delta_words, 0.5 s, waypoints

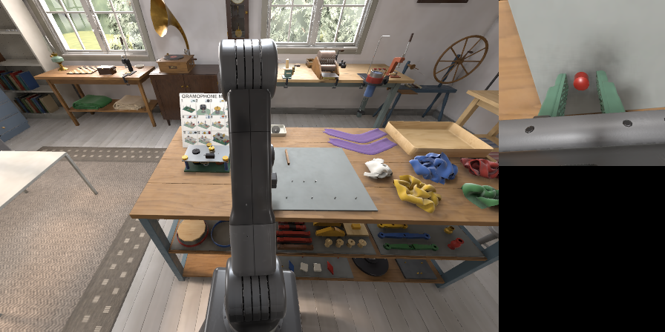R 52 654 548, 0 100 0, 100 0 -3, 33. Base. Head 3 41. Camera 679, 0 66 75, 100 0 0

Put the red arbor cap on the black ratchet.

R up 10 away 1 close 33 B500500500 E499500
